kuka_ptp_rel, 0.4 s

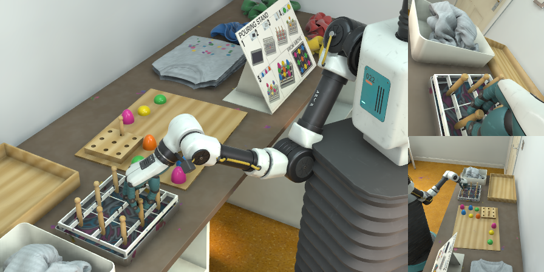R joints 28 -9 94 -16 -77 8, 586 -196 87, 9 -1 -100, 98 -17 9, 6, tips 15 36 124, 24 59 126, 5 56 125, -10 43 56, -22 42 51. Torso joints 339. Base. Camera 921 855 1025, -36 -75 -56, -90 43 0

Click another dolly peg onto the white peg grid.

PTP_REL {A1 3.42, A2 2.77, A3 3.46, A4 3.05, A5 -6.80, A6 -1.16}
GRIP(25.7)
SET_thumb({thumb_x 0.0, thumb_y -8.5, thumb_z 0.2})
SET_index({index_x -0.2, index_y 6.3, index_z -1.0})
SET_middle({middle_x 0.5, middle_y 9.4, middle_z 0.0})
SET_ring({ring_x 0.5, ring_y -1.9, ring_z 5.7})
SET_little({little_x 0.0, little_y -1.4, little_z 3.6})
